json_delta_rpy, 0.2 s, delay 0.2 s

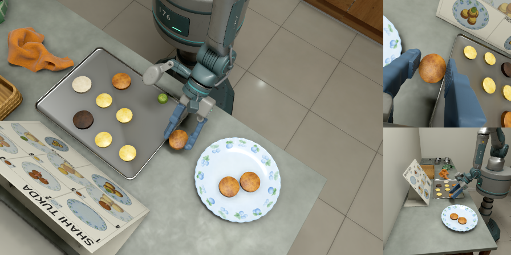R 483 275 893, 70 2 -71, 13 -99 10, 51. Camera 761 487 1745, -36 -19 -91, -63 77 8

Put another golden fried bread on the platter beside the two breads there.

{"arm": {"position": {"x": -13.6, "y": 44.9, "z": -4.4}, "rotation": {"roll": -0.2, "pitch": 0.0, "yaw": 6.1}, "grip": 0.55}}
